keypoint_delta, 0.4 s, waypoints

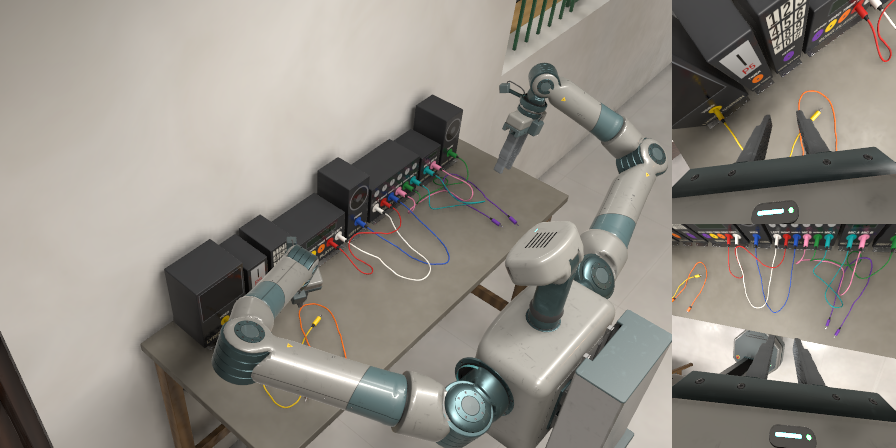R 474 1267 1571, -24 96 -11, 66 25 71, 35. L -92 1477 1254, -13 93 33, 94 1 34, 46. Base. Camera 1580, 1 69 73, 100 -2 0

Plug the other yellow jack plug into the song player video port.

R500500500 L552523514535500477527502524 B500500500
